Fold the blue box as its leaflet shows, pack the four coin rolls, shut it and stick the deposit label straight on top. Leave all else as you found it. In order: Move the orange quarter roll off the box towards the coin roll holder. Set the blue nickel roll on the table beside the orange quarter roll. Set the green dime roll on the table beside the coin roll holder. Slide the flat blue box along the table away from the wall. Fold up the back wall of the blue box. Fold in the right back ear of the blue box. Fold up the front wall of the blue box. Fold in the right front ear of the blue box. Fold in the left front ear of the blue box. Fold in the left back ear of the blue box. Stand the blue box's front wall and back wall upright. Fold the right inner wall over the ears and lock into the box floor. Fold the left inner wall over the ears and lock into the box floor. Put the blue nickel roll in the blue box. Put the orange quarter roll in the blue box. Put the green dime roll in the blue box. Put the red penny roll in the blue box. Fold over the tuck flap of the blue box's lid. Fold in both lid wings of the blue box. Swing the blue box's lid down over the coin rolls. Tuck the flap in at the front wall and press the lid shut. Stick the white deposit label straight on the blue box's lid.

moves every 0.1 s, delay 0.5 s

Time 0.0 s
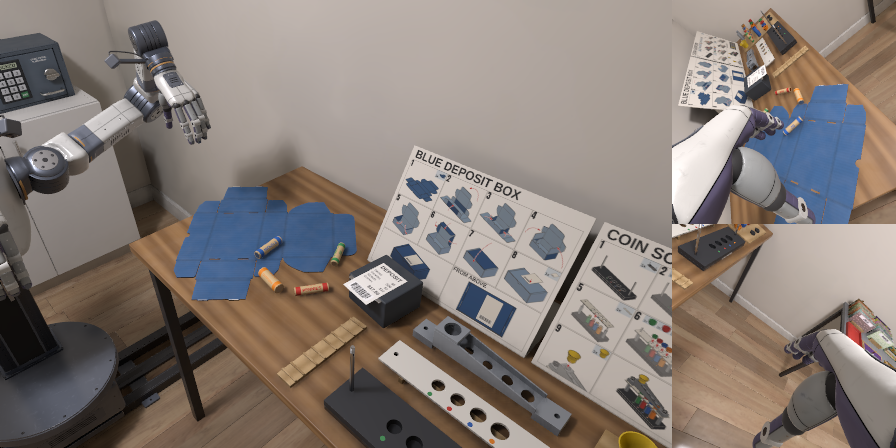C535 R378616390500600500570500429096t515488623i521606624m504606625r487607622l472604602e288605393 L407622522500600500430500571096t515512623i521394624m504394625r487393622l472396602e361630591

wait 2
Ri501500500r500489501l500498501
Ri502500500m501500500r500458494l502476507
Rm502500500r502436467l506446496
Rm502500500r503447447l507438468
Ri501500500r502475452l504460454
Rl502486464
Rr500500493l501500485
Rr500500498l501500497
R500498500l501500498 L500498500
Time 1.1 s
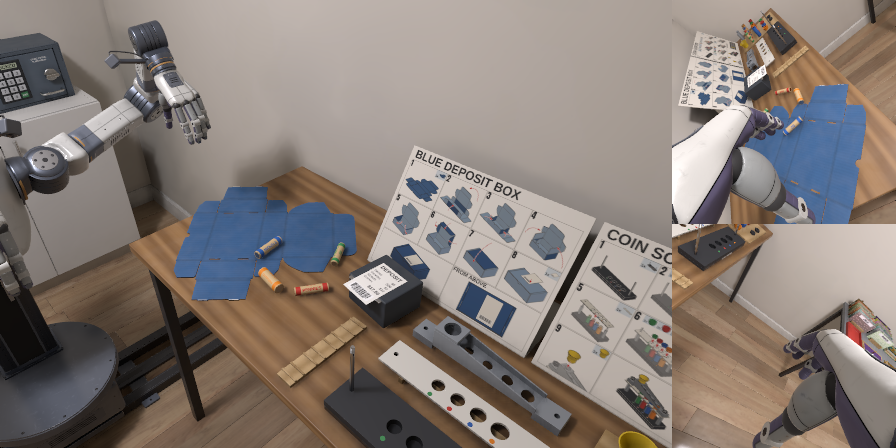C535 R378616390500600500570500429096t515488623i523606624m506606625r489544593l477552599e288605393 L407622522500600500430500571096t515512623i521394624m504394625r487393622l472396602e361630591

R500493500r500500499e500493500 L500493500e500493500
R500485500l500500498e500485499 L500486500e500486500
R500478500l500500498e500478499 L500478500e500479500
R500474500e500475502 L500473500e500474499
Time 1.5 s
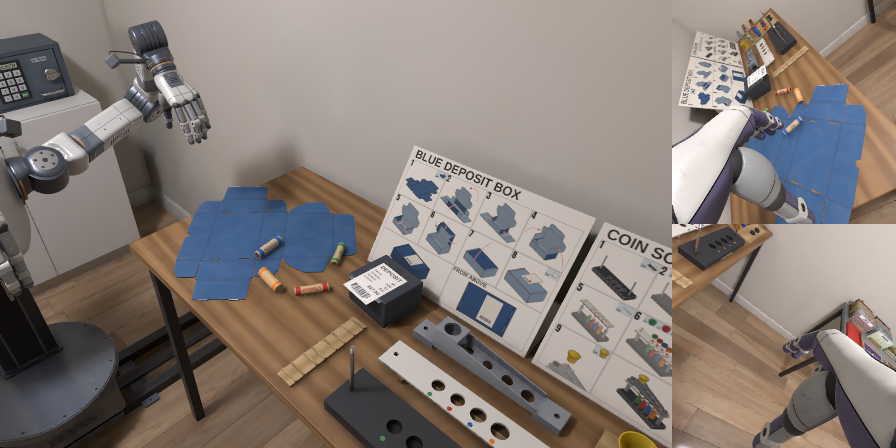C535 R378616390500600500570500429096t515488623i524605624m506606625r490540567l479538563e288605393 L407622522500600500430500571096t515512623i521394624m504394625r487393622l472396602e361630591

R500473500e501475503 L500472500e499473499
R500474500l500501499e501476502 L500474500e499474499
R500476500e500477500 L500477500e500477500
R500477500e500477500 L500477500e500477500
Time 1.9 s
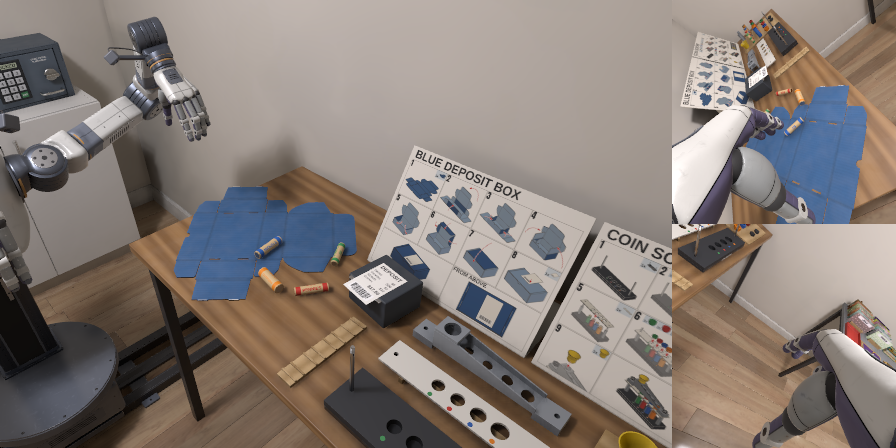C535 R379611390500600500570500429096t515488623i524605624m506606625r490540566l479538562e288599393 L407617522500600500430500571096t515512623i521394624m504394625r487393622l472396602e361624591

R500478500e500477500 L500478500e500478500
R500479500e499479499 L500479500e500479500
R500478500e500478500 L500478500e501479500
R500478500e500478500 L500478500e500478500
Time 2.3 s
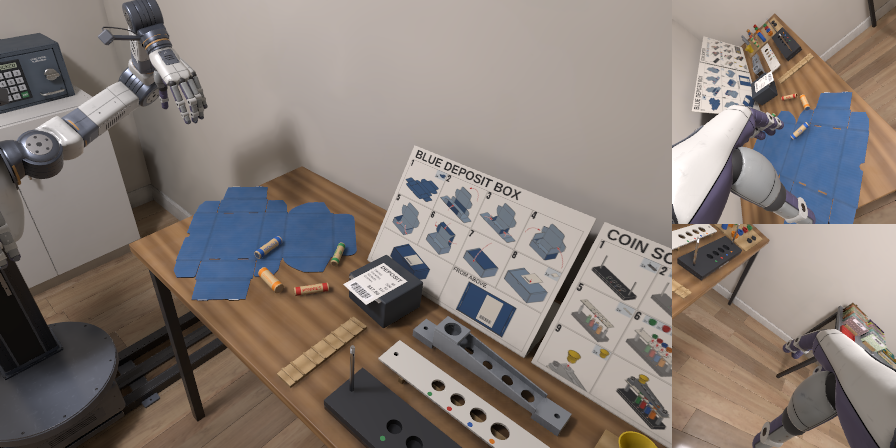C535 R378599390500600500570500429096t515488623i524605624m506606625r490540566l478539560e288589394 L407605522500600500430500571096t515512623i521394624m504394625r487393622l472396602e361613591

R500479500e500478499 L500479500e500479500
R500482500e499479497 L500482500e500481501
R500487500e499484496 L500487499e501486501
L500494499
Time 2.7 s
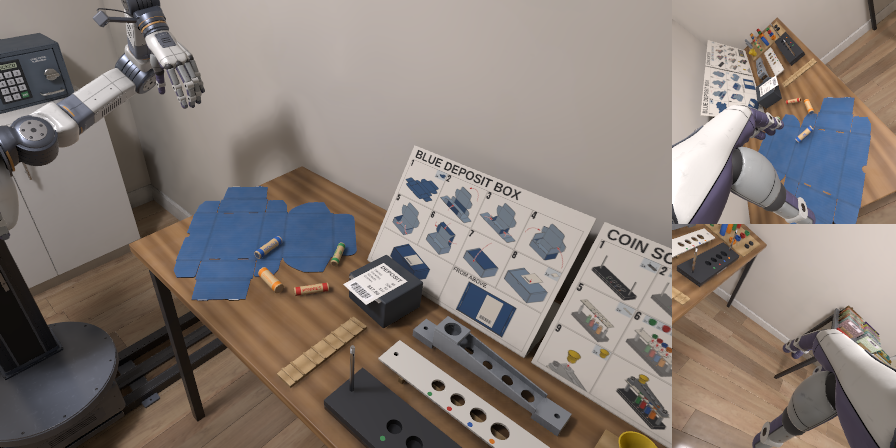C535 R378591390500600500570500429096t515488623i524605624m506606625r490540566l478539560e288580394 L407597522500600500430500571096t515512623i521394624m504394625r487393622l472396602e361604591

hold
hold
R500499500
hold
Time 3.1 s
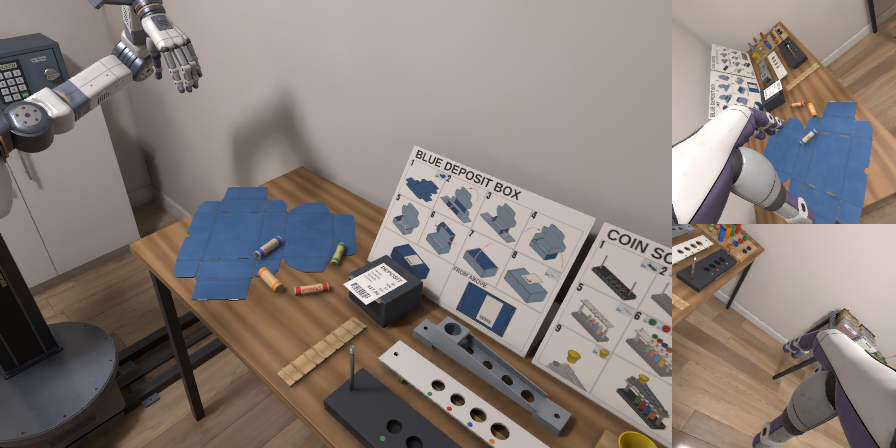C535 R378583390500600500570500429096t515488623i524605624m506606625r490540566l478539560e288572393 L407589522500600500430500571096t515512623i521394624m504394625r487393622l472396602e361597591

hold
B500501502
B500505510
B500510520
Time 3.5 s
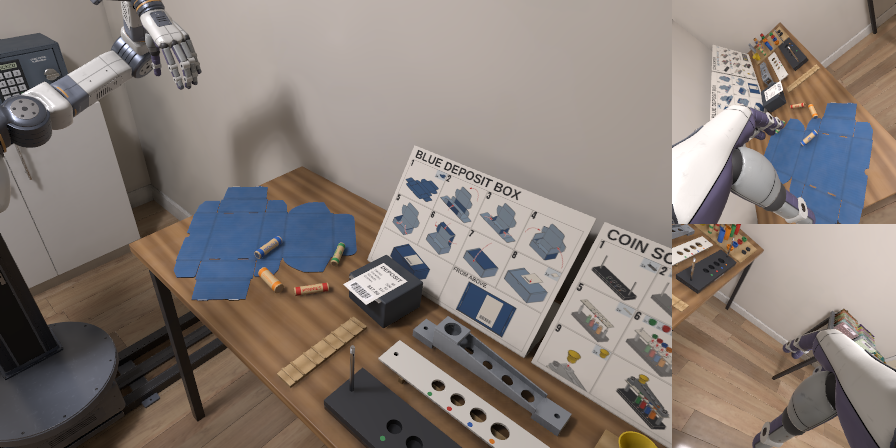C535 R379582390500600500570500429096t515488623i524605624m506606625r490540566l478539560e288571393 L407588522500600500430500571096t515512623i521394624m504394625r487393622l472396602e361596591

B500515531
B500521542
B501526552
B503531560
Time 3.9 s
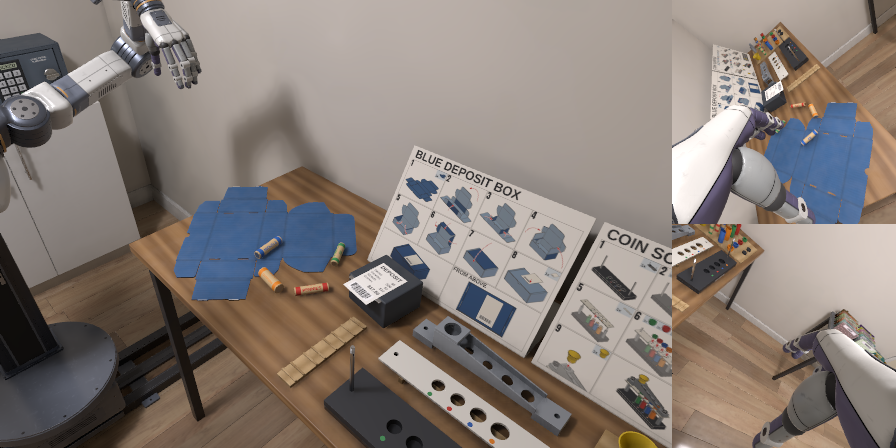C535 R380582391500600500571500430096t515488623i524605624m506606625r490540566l478539560e289571394 L407588523500600500429500571096t515512623i521394624m504394625r487393622l472396602e361596593

B504534567
B506537573
B509539577
B512541580
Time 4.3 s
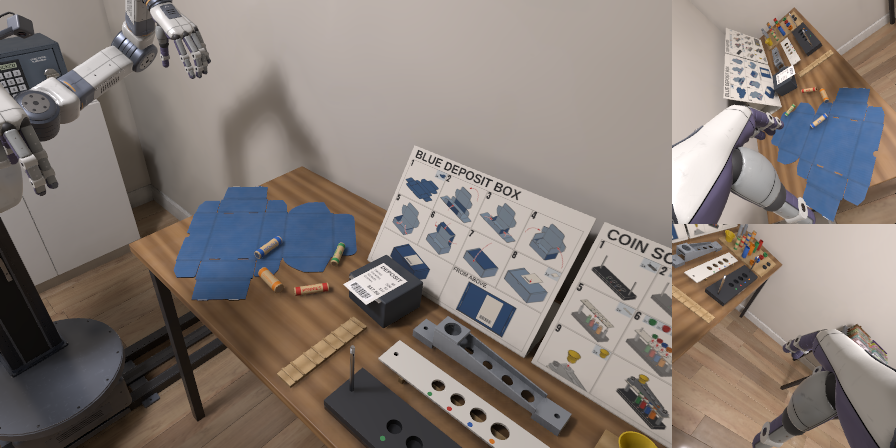C535 R397582411500600500579500438096t515488623i524605624m506606625r490540566l478539560e307571403 L409588545500600500422500562096t515512623i521394624m504394625r487393622l472396602e355596609

B514541582
B516540582
B518538580
L498499499 B520536578
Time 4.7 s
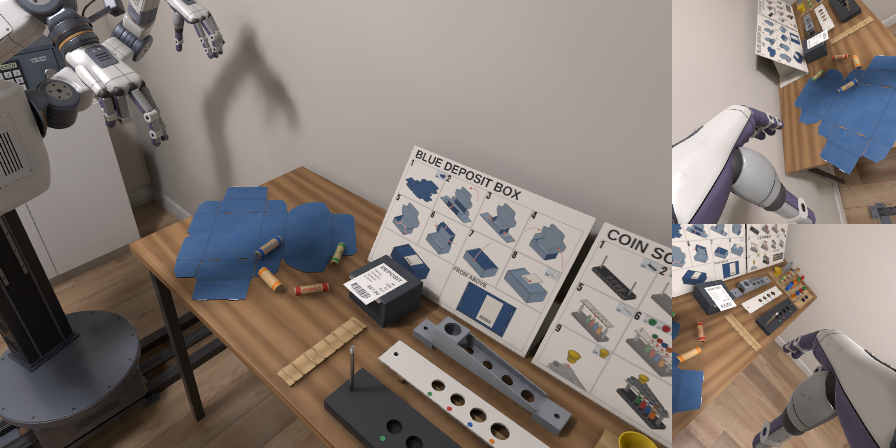C535 R424582451500600500590500456096t515488623i524605624m506606625r490540566l478539560e337571424 L408588585500600500410500544096t515512623i521394624m504394625r487393622l472396602e342596635

B521532573
B520527567
B518523560
B517519551
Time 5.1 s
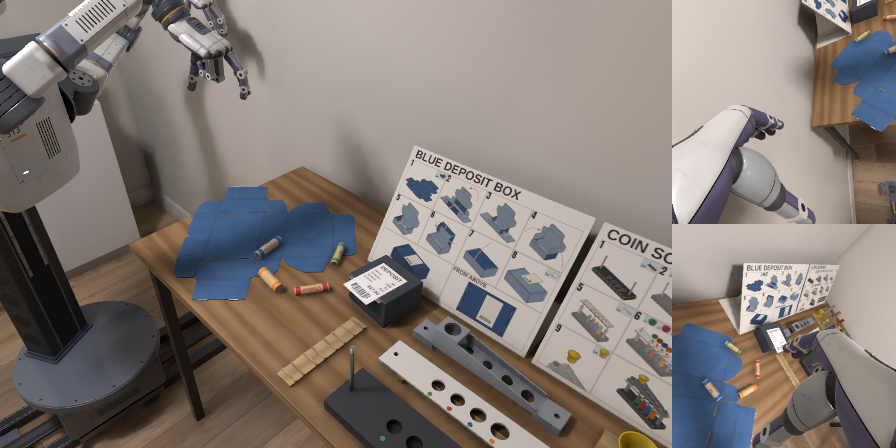C535 R447582500500600500598500478096t515488623i524605624m506606625r490540566l478539560e369571453 L400588626500600500402500522096t515512623i521394624m504394625r487393622l472396602e324596659

B515515542
B511511533
B507507522
B504503511
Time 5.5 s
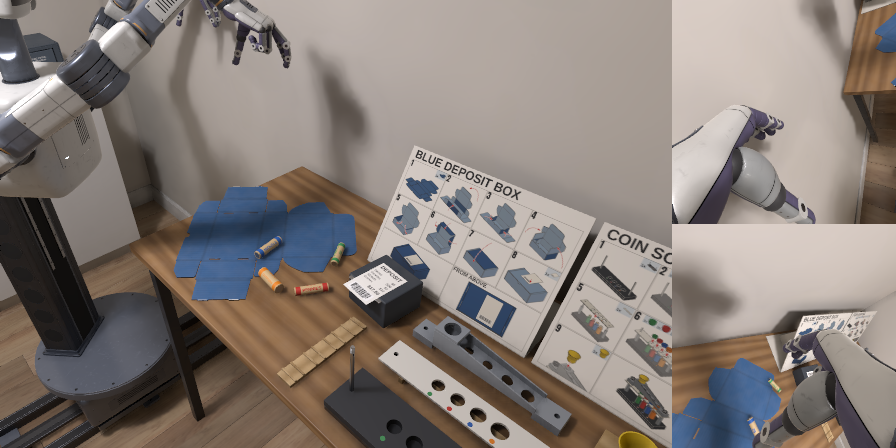C535 R460582542500600500600500498096t515488623i524605624m506606625r490540566l478539560e393571481 L388588656500600500400500502096t515512623i521394624m504394625r487393622l472396602e307596673

hold
hold
hold
hold
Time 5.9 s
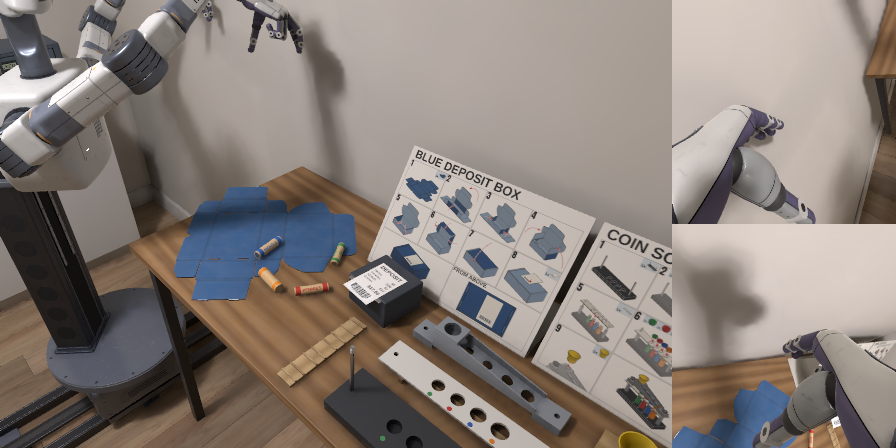C535 R463582564500600500600500509096t515488623i524605624m506606625r490540566l478539560e403571495 L380588669500600500400500491096t515512623i521394624m504394625r487393622l472396602e298596678

hold
hold
hold
hold
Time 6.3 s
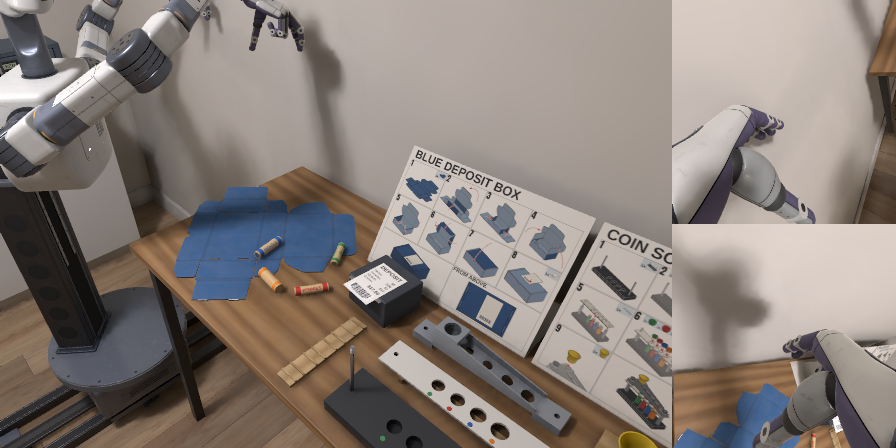C535 R463582563500600500600500509096t515488623i524605624m506606625r490540566l478539560e403571495 L380588668500600500400500491096t515512623i521394624m504394625r487393622l472396602e297596678

hold
hold
hold
R500501502502499500500
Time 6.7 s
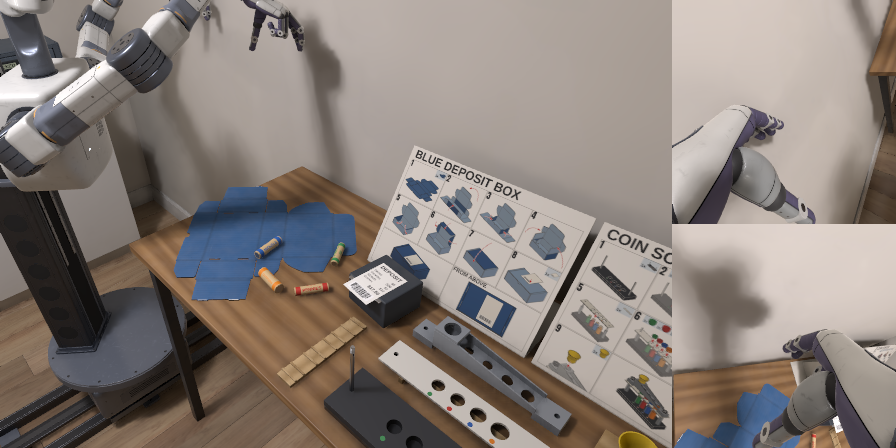C535 R463582563500600500600500509096t515488623i524605624m506606625r490540566l478539560e403571495 L380588669500600500400500491096t515512623i521394624m504394625r487393622l472396602e297596678

R500501504504498501500
R499502507506497502500e501501495
R498502510509496502500e501501492
R497502513512495502500e502502489
R496502515514494503500e503504488
R494500517517493505500e504505486
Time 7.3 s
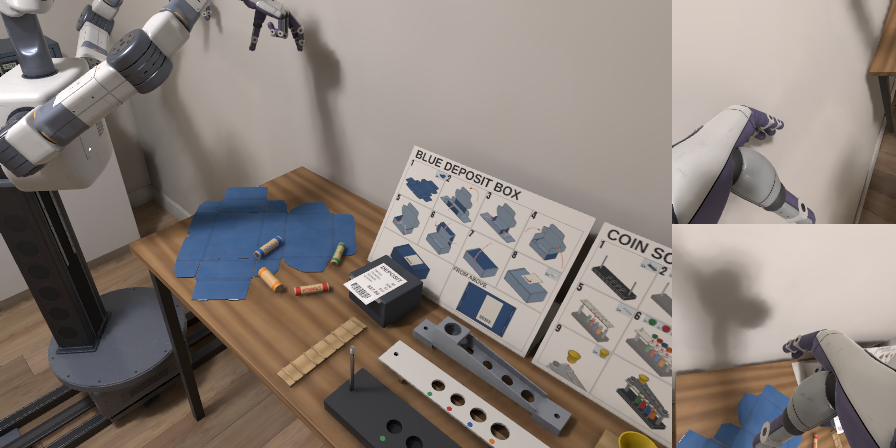C535 R463582564499600503599500510096t515488623i524605624m506606625r490540566l478539560e404572495 L380588669500600500400500491096t515512623i521394624m504394625r487393622l472396602e297596678

R491499519520493506500e505506484
R489496520523493507500e504507481
R486492520525494509500e504508480
R484487519528494511500e504508478
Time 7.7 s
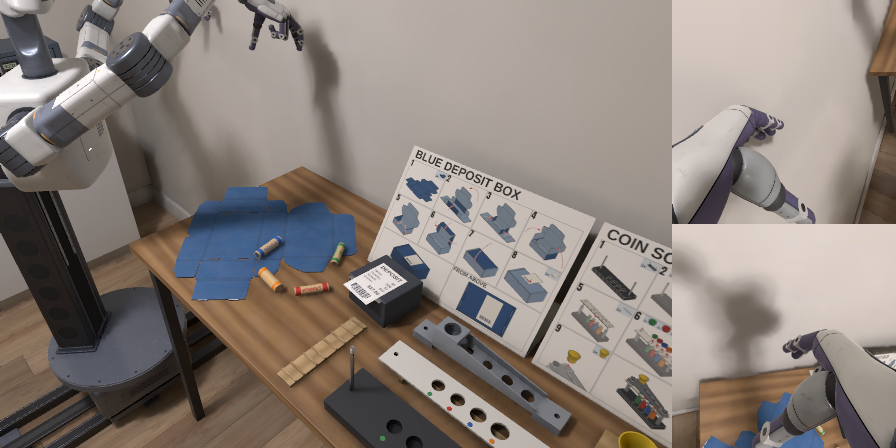C535 R462583570495598517598502517096t515488623i524605624m506606625r490540566l478539560e405573491 L380588669500600500400500491096t515512623i521394624m504394625r487393622l472396602e297596678

R482482517531494513500e503509475
R483478512532495515500e502511474
R484472507534497518500e502512474
R485466501536499521500e501513471
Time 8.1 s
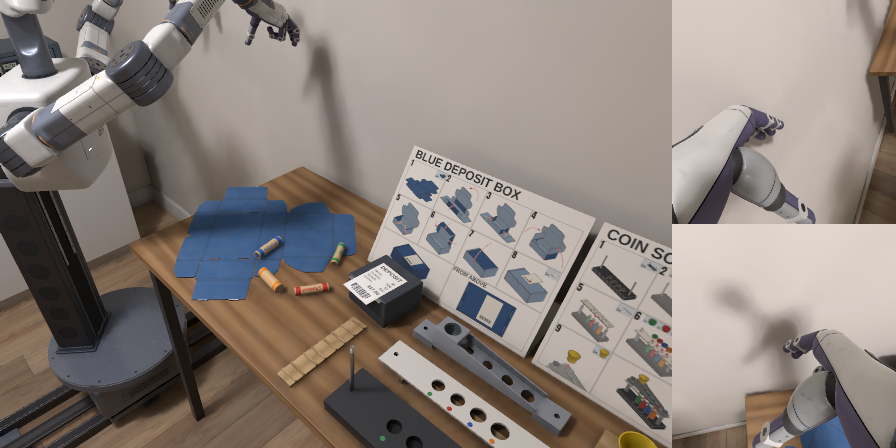C535 R456580580481585549596505529096t515488623i524605624m506606625r490540566l478539560e406575484 L380588669500600500400500491096t515512623i521394624m504394625r487393622l472396602e297596678

R489462493537500523500e500514470
R495459484538502525500e499515469
R503459475539504528500e497516468
R511461466539505531500e496517469
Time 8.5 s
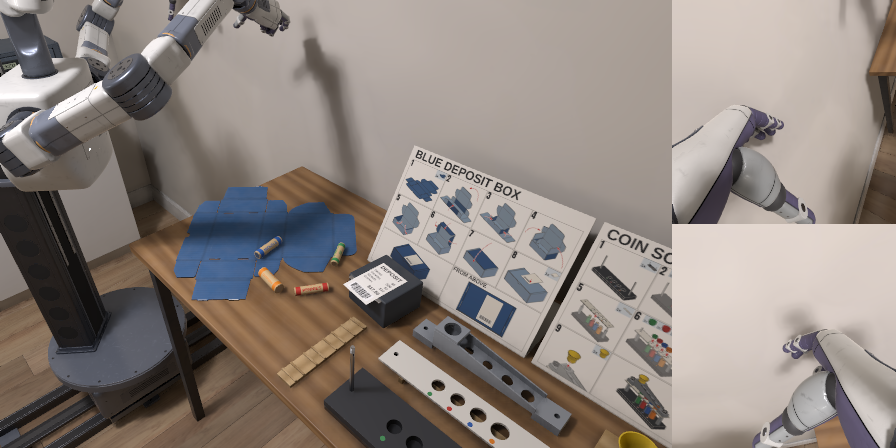C535 R449571586464554576592510537096t515488623i524605624m506606625r490540566l478539560e407579474 L380588669500600500400500491096t515512623i521394624m504394625r487393622l472396602e297596678

R520467458538507534500e494517469
R529475449538509536500e493518469
R536486441537511538500
R542501435535513539500
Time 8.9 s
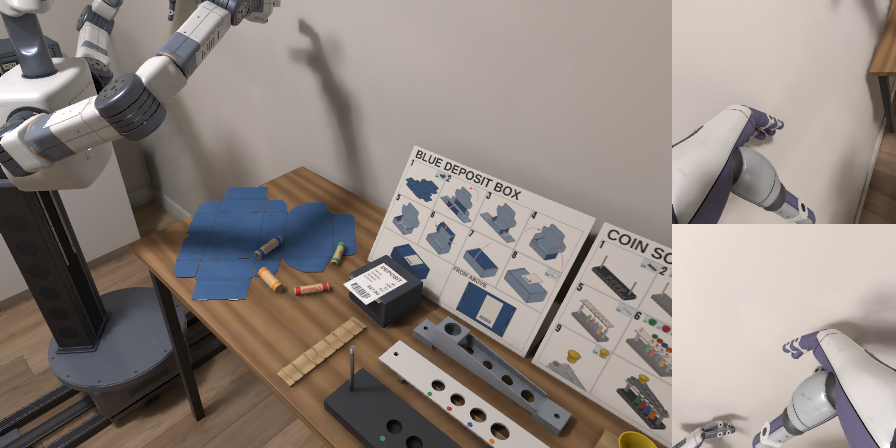C535 R447550579459485590587522543096t515488623i524605624m506606625r490540566l478539560e407585461 L380588669500600500400500491096t515512623i521394624m504394625r487393622l472396602e297596678

R544517431534515541500e487517469
R544534429532517543500e486518471
R542552426530519546500e484518471
R539570425529520548500
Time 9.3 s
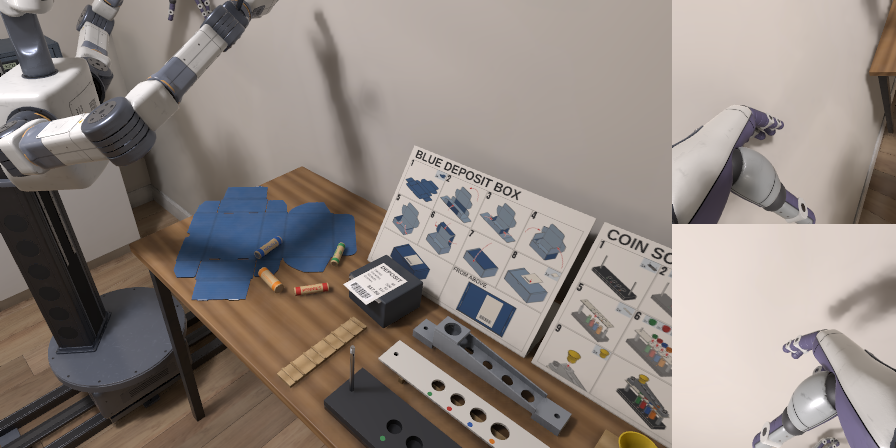C535 R458539560488434574578539548096t515488623i524605624m506606625r490540566l478539560e404591448 L380588669500600500400500491096t515512623i521394624m504394625r487393622l472396602e297596678

R535584425529519549500
R530591429530517548500
R525594432533517547500e485515481
R518593438535517544500e486513484
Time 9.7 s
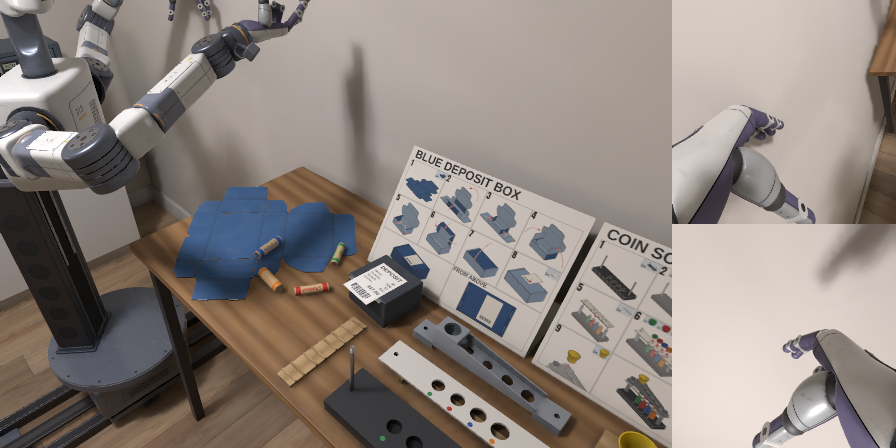C535 R478551530548419534560559554096t515488623i524605624m506606625r490540566l478539560e398599436 L380588669500600500400500491096t515512623i521394624m504394625r487393622l472396602e297596678

R509590442536519541500e487512486
R500586447536520539500e487512487
R492577453535521536500e488509489
R486572458534522533500e487509489
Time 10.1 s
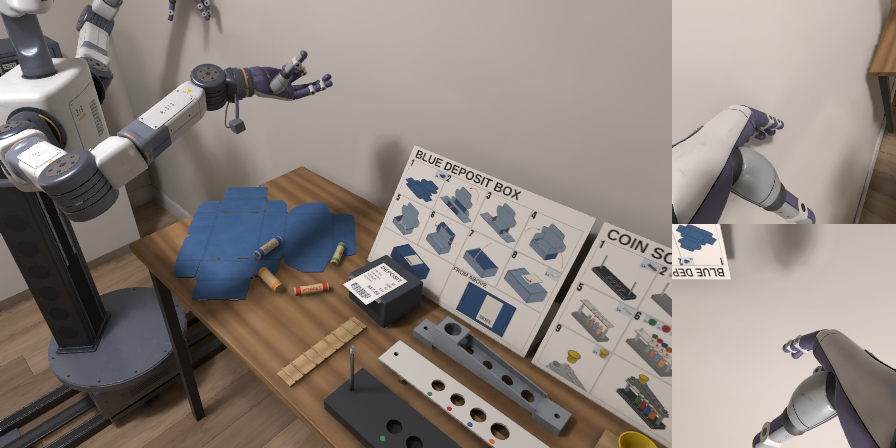C535 R493589498593466490532564570096t515488623i524605624m506606625r490540566l478539560e391605426 L380588669500600500400500491096t515512623i521394624m504394625r487393622l472396602e297596678

R481564464532522531500e488509490
R478556469530522529500e487509490
R477547474528522526500e487508491
R477541478526521523500e487506492
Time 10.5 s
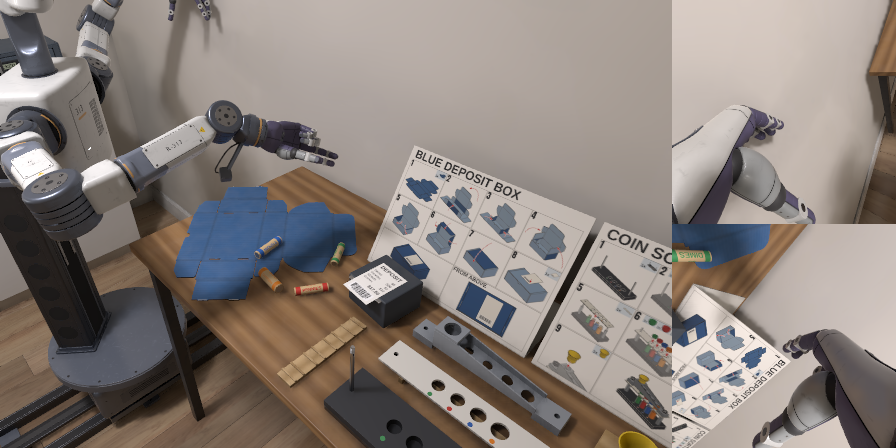C535 R494627475587532463525538589096t515488623i524605624m506606625r490540566l478539560e385610421 L380588669500600500400500491096t515512623i521394624m504394625r487393622l472396602e297596678

R477535482523520522500e489505493
R479528485521518519500e490505493
R481523488519517517500e492504494
R484519489516515515500e492503495
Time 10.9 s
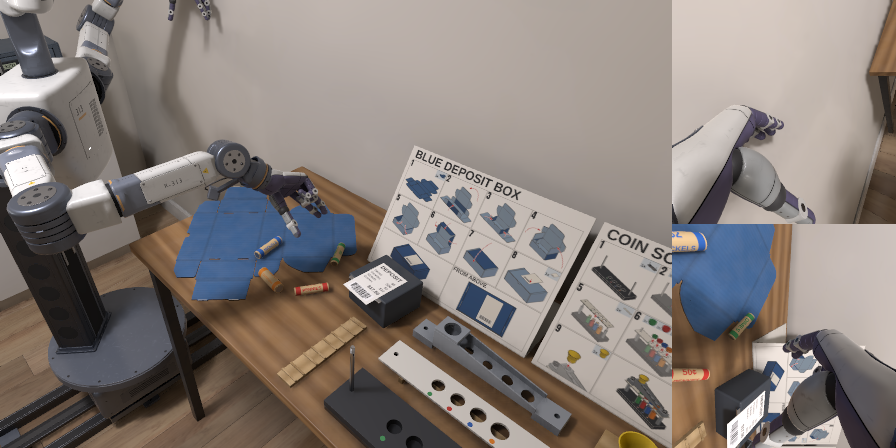C535 R484652462552578465543512590096t515488623i524605624m506606625r490540566l478539560e380614416 L380588669500600500400500491096t515512623i521394624m504394625r487393622l472396602e297596678

R486514491513513513500
R489510493511510510500
R491508495509508508500
R494506497506506505500
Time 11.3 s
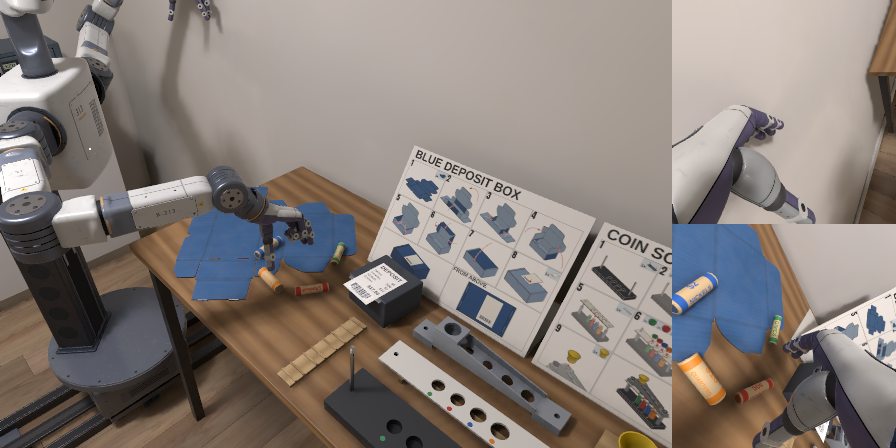C535 R474666456520596482564501577096t515488623i524605624m506606625r490540566l478539560e376616414 L380588669500600500400500491096t515512623i521394624m504394625r487393622l472396602e297596678

R496503498503504503500
R498501499
hold
hold
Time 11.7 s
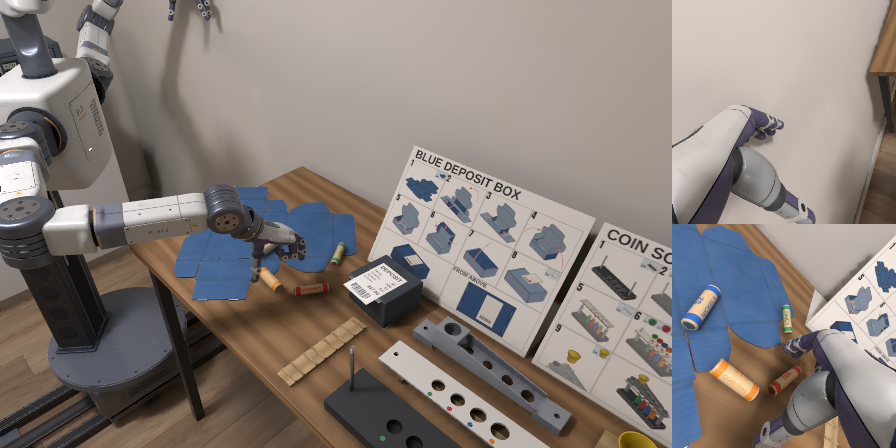C535 R468671454502600498576500566096t515488623i524605624m506606625r490540566l478539560e373617412 L380588669500600500400500491096t515512623i521394624m504394625r487393622l472396602e297596678

hold
L502502500
L507506501499500500500
L515512501497500499500
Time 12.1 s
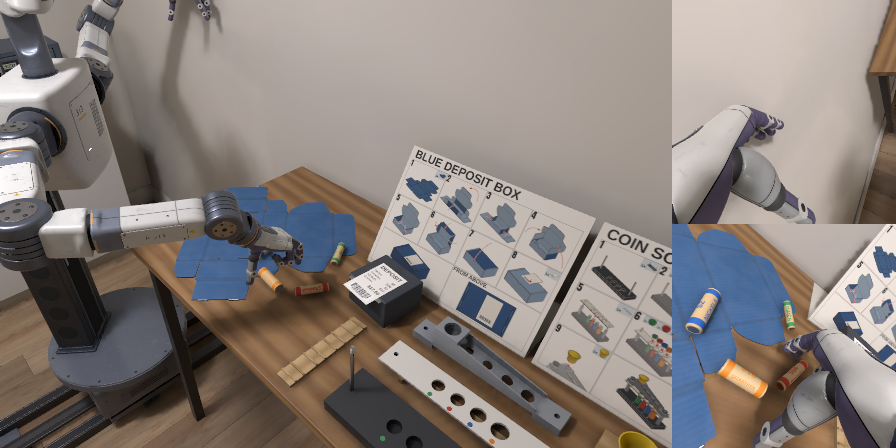C535 R467671453500600500577500564096t515488623i524605624m506606625r490540566l478539560e373617412 L380588669500600500400500491096t515512623i521394624m504394625r487393622l472396602e297596678

L522518501496500499500e516514507
L529524499496500499500e522519509
L536528497495501499500e527521509
L542533493494501499500e531525509
L551540489494502499500l496495498e537528507
R504502503500500501500 L562547485494503500500r497492498l494491496e545533506
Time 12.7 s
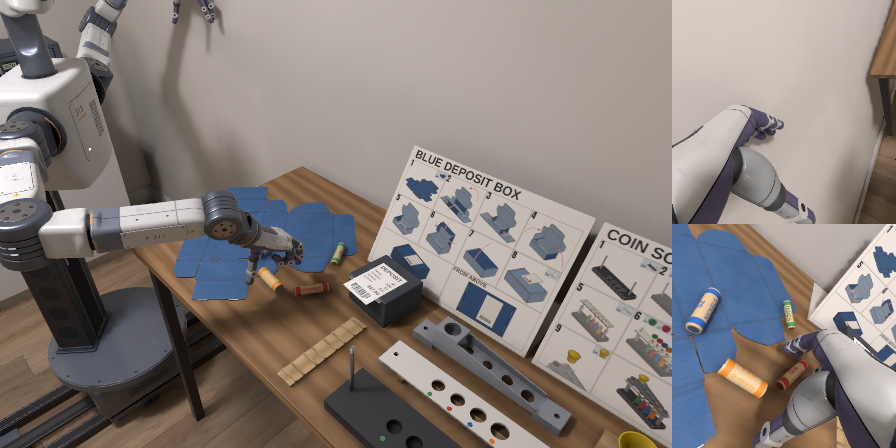C535 R467671453500600499577500564096t515488623i524605624m506606625r490540566l478539560e373617412 L387594669501600496400501491096t515512623i521394624m504394625r487393622l472396602e301599679

R507504504 L571554481493504501500r497491498l492487494e555538504
L578560474491505503500r495487496l491483493e566544500
L515510508499500502500m498496499r494484495l489479490e500500500 B500500500
Lm497494498r493482494l487476489e483487499
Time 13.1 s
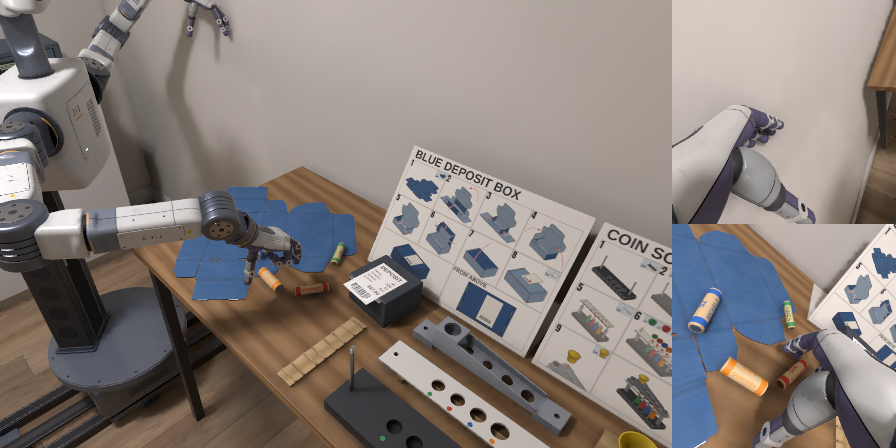C535 R465670452501600500577499564096t515488623i524605624m506606625r490540566l478539560e373617412 L400604662506599490400505493096t515512623i521394624m504395626r492404625l478410608e311608682

Lm498497499r491482494l486477489
Lr490481493l484478489
R502499506 Lm499501500r489482493l483479488
Rt500505501i500493501m500494500 Lm500502501r489483493l482479488
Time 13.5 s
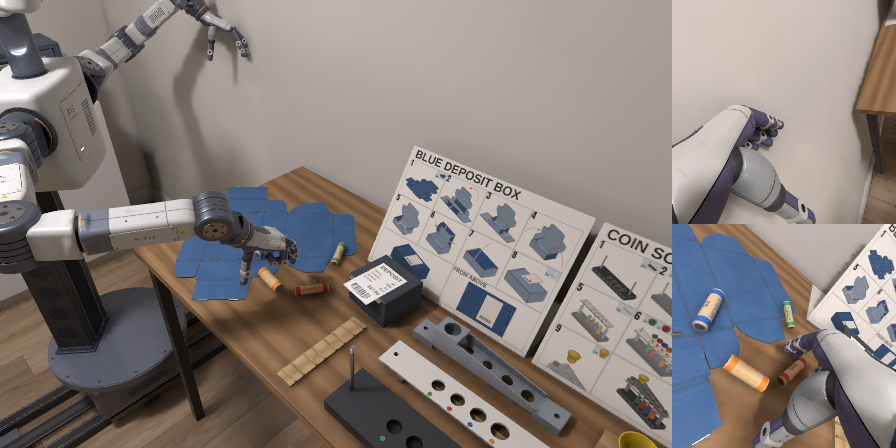C535 R466671451501600500577499564096t515488623i524605624m506606625r490540566l478539560e372617412 L413616649510599488400510499096t515512623i521394624m505395626r494405625l481410608e319613683

R503503506t500512501i500485501m500488500 Lm500503501r488483493l481478486
R502504507t500512501i500486501m500488500 Lr487483493l480477485
R502505508t500513500i500489500m500488500 Lr487484493l479477483
R502505508t500512500i500489500m500488500 Lr486484493l478477483
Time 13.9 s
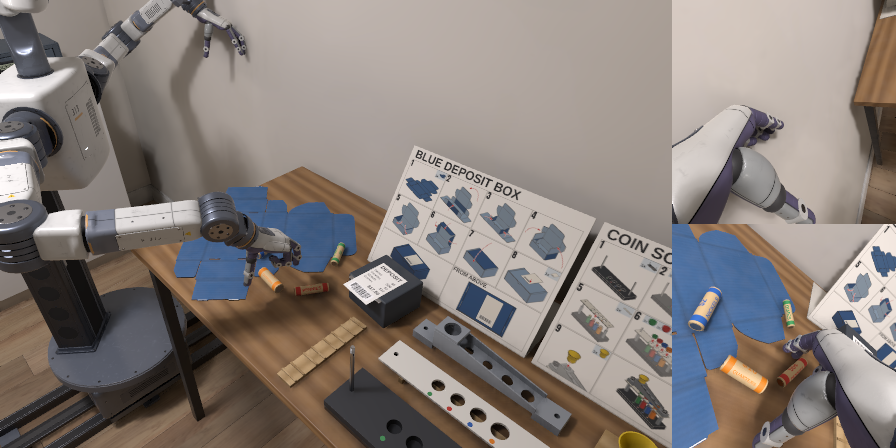C535 R466671452500600500577499564096t515488623i524605624m506606625r490540566l478539560e373617412 L408612653507599489400507501096t515512623i521394624m504391625r493397622l481405606e316611683

R503505508t500513500i500489500m500488500 Lr485485493l477476482
R503505508499501500500t500513500i500489500m500488500 Lr484485493l476477481
R503505509t500503500i500500499m500499500 Lr484486493l476477481
R502505509t500509499i500497499m500496499r500501498l501500498 Lr483486493l475477481
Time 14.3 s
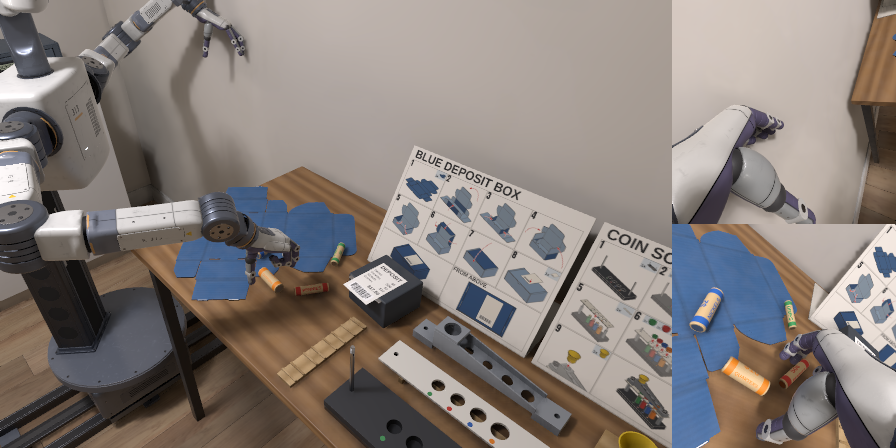C535 R466672453500600500577499564076t515501624i524590626m506593625r490540566l478539560e373617412 L408612652506599489400506501096t515512623i521394624m504393625r492394621l480403605e316611683

R502504508t500499500i500499500m500499500r500500499l501500500 Lr483487493
R502505508t500507499i500493500m500494499r500500499l500500499 Lr483487494l475477481
R503505509499501501500t500500501i500498500m500497500r500500501l500500501 Lr483487494
R503505509t500506500i500498500r500501500l500499500 Ll476477480
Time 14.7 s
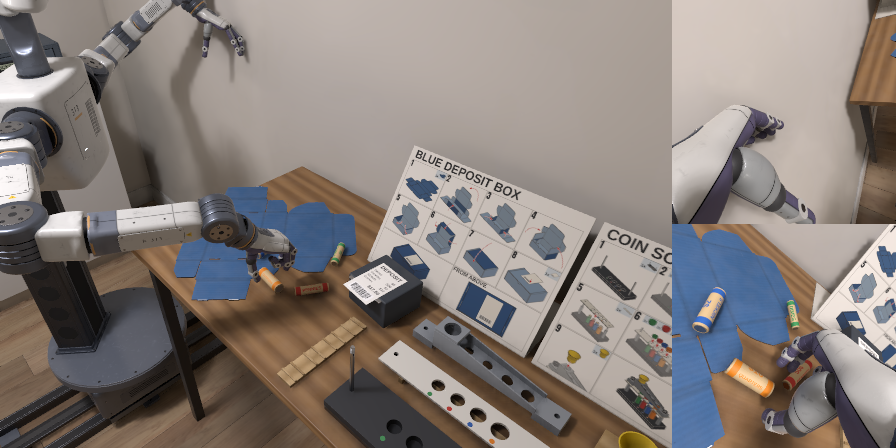C535 R465674454501600500577499563050t515515624i524578625m506580625r490540566l478539560e372617412 L407612652505599488400506501096t515512623i521394624m504394625r490393621l479402605e316611683

R503505509t500498500i500502500r500500501l500500501 Ll476477479
R502505509 Ll477477480
R502505509t500497500 Ll477477480
R503506509
